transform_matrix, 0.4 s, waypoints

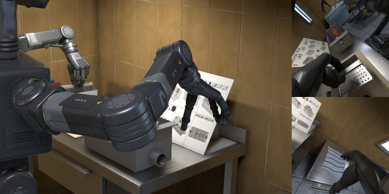R 427 -332 275, 0 0 -100, 100 0 0, 96, tips 15 -12 123, 21 106 124, 4 106 125, -13 107 122, -28 104 102. L 407 540 171, 0 0 -100, -20 98 0, 11, tips 15 -30 124, 24 -55 125, 7 -56 125, -10 -40 59, -21 -39 54. Base. Camera -317 -1337 723, 47 83 -29, 87 -49 1
right matrix: 0.000 1.000 -0.003 0.427 1.000 0.000 -0.002 -0.332 -0.002 -0.003 -1.000 0.275; gripper: 0.096; thumb: 0.015 -0.012 0.123; index: 0.021 0.106 0.124; middle: 0.004 0.106 0.125; ring: -0.013 0.107 0.122; little: -0.028 0.104 0.102
left matrix: -0.980 -0.201 0.005 0.407 -0.201 0.980 0.003 0.540 -0.005 0.002 -1.000 0.171; gripper: 0.011; thumb: 0.015 -0.030 0.124; index: 0.024 -0.055 0.125; middle: 0.007 -0.056 0.125; ring: -0.010 -0.040 0.059; little: -0.021 -0.039 0.054
base: 0.000 0.000 0.000

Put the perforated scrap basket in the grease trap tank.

right matrix: 0.000 1.000 -0.002 0.427 1.000 0.000 -0.001 -0.332 -0.001 -0.002 -1.000 0.274
left matrix: -0.980 -0.201 0.002 0.409 -0.201 0.980 0.003 0.486 -0.002 0.003 -1.000 0.255; gripper: 0.000; thumb: 0.017 -0.046 0.119; index: 0.022 -0.047 0.122; middle: 0.006 -0.047 0.121; ring: -0.010 -0.041 0.057; little: -0.021 -0.041 0.052
